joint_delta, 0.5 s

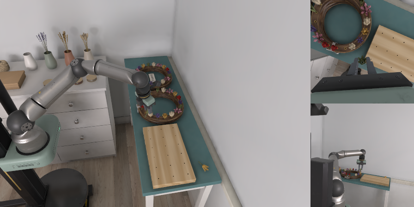R joints -41 66 -90 81 -102 -89 -68, 663 17 147, 19 10 -98, 46 -89 0, 24. Torso joints 440. Base. Camera 541 -793 928, 14 73 -67, 98 -17 2

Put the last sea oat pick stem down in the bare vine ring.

R355493475689657650514497 T499 B500500500
